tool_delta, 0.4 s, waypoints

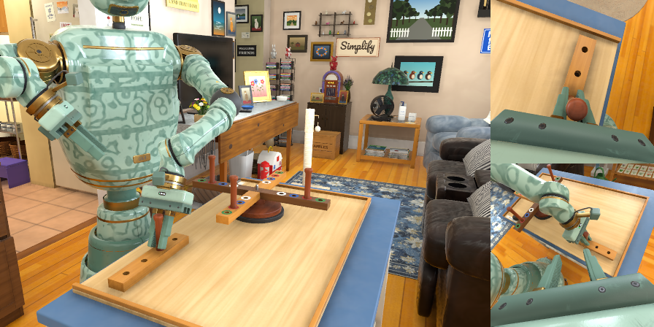R -314 198 795, 65 74 17, 26 0 -97, 42. L -192 400 768, -16 88 -44, -94 0 35, 15. Base. Camera 1230, 0 27 96, 100 -1 0

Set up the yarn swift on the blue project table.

L503500494500500500485 B500500500
